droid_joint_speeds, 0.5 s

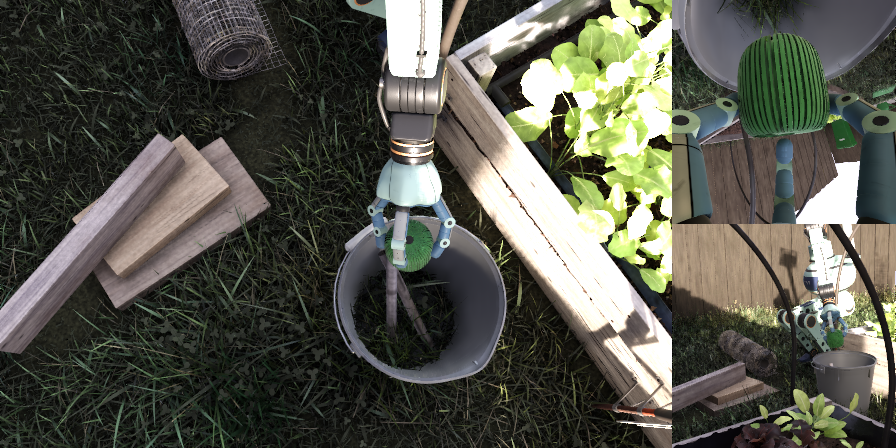R joints -50 76 75 1 -27 -57, 386 592 368, 39 62 -68, -29 78 55, 65, tips 0 -48 147, 40 23 147, -23 14 144. Torso joints 12. Camera 591 717 1222, -16 -24 -96, -85 53 0

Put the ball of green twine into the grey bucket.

[-0.08, 0.60, -1.02, -0.09, 0.80, 0.11, 0.65, 0.000, 0.000, 0.000, 0.000, 0.000, 0.000, 0.000, 0.000, 0.000, 0.000]
